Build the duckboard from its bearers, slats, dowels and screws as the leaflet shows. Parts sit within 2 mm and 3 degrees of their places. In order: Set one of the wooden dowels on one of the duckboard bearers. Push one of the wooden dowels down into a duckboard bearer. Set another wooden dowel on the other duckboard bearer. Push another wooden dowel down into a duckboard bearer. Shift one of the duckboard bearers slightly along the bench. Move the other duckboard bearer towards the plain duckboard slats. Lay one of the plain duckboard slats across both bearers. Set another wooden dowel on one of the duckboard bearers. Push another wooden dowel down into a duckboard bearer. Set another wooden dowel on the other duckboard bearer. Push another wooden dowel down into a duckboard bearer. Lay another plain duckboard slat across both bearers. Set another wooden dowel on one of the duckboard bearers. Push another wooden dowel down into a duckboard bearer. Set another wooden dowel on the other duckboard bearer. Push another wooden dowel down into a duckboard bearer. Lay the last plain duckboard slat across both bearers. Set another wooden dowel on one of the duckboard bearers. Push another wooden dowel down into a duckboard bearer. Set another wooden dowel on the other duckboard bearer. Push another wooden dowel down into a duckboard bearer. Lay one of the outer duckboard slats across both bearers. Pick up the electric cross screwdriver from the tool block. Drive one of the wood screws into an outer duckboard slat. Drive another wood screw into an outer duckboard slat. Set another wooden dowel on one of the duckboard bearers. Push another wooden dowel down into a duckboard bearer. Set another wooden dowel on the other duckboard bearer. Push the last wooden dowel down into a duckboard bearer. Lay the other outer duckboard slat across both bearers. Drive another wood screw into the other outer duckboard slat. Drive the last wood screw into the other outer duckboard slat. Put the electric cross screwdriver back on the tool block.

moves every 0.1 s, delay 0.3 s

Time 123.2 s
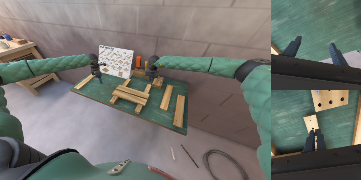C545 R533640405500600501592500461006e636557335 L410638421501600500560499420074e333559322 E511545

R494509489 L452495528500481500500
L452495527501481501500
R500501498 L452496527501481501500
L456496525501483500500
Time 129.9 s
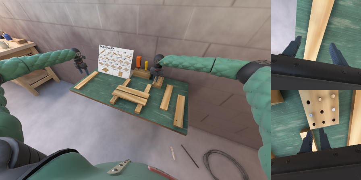C545 R554640425500600499592500461019e639558333 L370639444500600501592500462074e334558323 E511545

R510506509
R503506502
hold
R501499498500500500500
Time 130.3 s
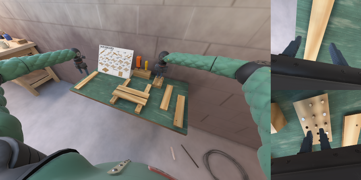C545 R561641432500600500592500461019e638559333 L370639444500600501592500462074e334558323 E511545

hold
R501500499
R500506499
R500512498
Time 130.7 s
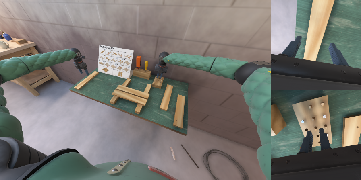C545 R561641432500600500592500461019e638559333 L370639444500600501592500462074e334558323 E511545

R500516497
R500515498
R500510498
hold
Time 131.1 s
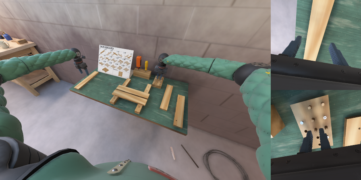C545 R561647432500600499592500461019e637562334 L370639444500600501592500462074e334558323 E511545

hold
R501498499501500500481
hold
R501498499500500500500
